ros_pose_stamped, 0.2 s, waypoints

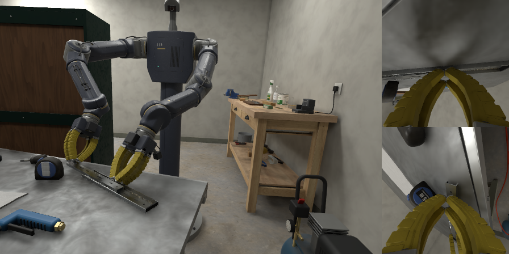R 791 -148 28, 64 2 -77, -65 55 -53, 0. L 879 62 21, 58 -28 -76, 44 90 0, 0. Camera 1414 346 321, -97 -14 -21, -15 99 5
right_pose: {position: {x: 0.7912, y: -0.1480, z: 0.0283}, orientation: {x: -0.448, y: 0.826, z: -0.154, w: 0.305}}
right_gripper: {position: 0.0000}
left_pose: {position: {x: 0.8793, y: 0.0618, z: 0.0213}, orientation: {x: 0.209, y: 0.915, z: -0.079, w: 0.335}}
left_gripper: {position: 0.0000}

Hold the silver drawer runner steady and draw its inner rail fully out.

right_pose: {position: {x: 0.7673, y: -0.1936, z: 0.0233}, orientation: {x: -0.448, y: 0.827, z: -0.153, w: 0.304}}
left_pose: {position: {x: 0.8786, y: 0.0621, z: 0.0139}, orientation: {x: 0.210, y: 0.915, z: -0.078, w: 0.334}}
left_gripper: {position: 0.0001}
